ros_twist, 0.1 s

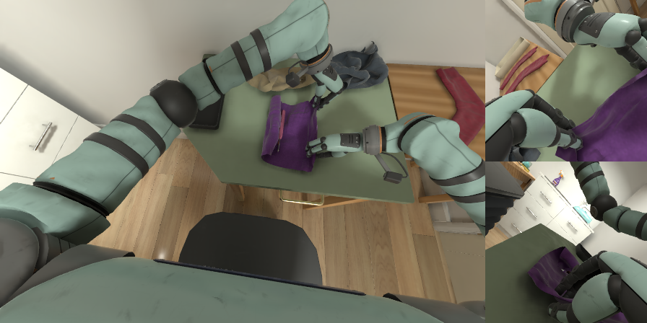R 396 -148 782, 2 34 -94, 7 94 34, 9, tips 13 28 104, 18 51 105, 4 49 105. L 529 -145 826, 0 3 -100, 9 100 3, 0, tips 14 -35 106, 19 -45 106, 3 -39 105. Base. Camera 207 8 1203, 33 8 -94, 13 -99 -4

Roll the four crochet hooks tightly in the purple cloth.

right_twist: {linear: {x: -0.004, y: 0.009, z: 0.002}, angular: {x: 0.00, y: 0.00, z: 0.00}}
right_gripper: {position: 0.002}
right_thumb: {thumb_x: 0.000, thumb_y: 0.011, thumb_z: 0.000}
right_index: {index_x: 0.000, index_y: -0.013, index_z: 0.000}
right_middle: {middle_x: 0.000, middle_y: -0.016, middle_z: 0.000}
left_twist: {linear: {x: 0.000, y: 0.000, z: 0.000}, angular: {x: 0.00, y: 0.00, z: 0.00}}
left_gripper: {position: 0.000}
left_thumb: {thumb_x: 0.000, thumb_y: 0.000, thumb_z: 0.000}
left_index: {index_x: 0.000, index_y: 0.000, index_z: 0.000}
left_middle: {middle_x: 0.000, middle_y: 0.000, middle_z: 0.000}
cmd_vel: {linear: {x: 0.000, y: 0.000}, angular: {z: 0.00}}
